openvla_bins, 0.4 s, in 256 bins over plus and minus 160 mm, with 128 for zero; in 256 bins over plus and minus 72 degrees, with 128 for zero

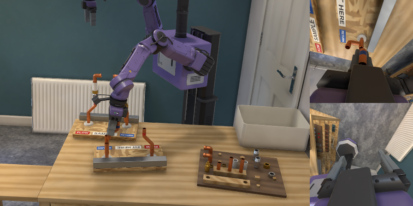R -377 -475 2151, -4 91 41, -46 -38 80, 94. L -180 115 1503, -25 89 37, 12 41 -91, 13. Base. Camera 878, 4 -91 -41

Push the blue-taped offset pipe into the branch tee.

128 128 128 128 128 128 255 123 132 129 128 128 128 1 128 128 128
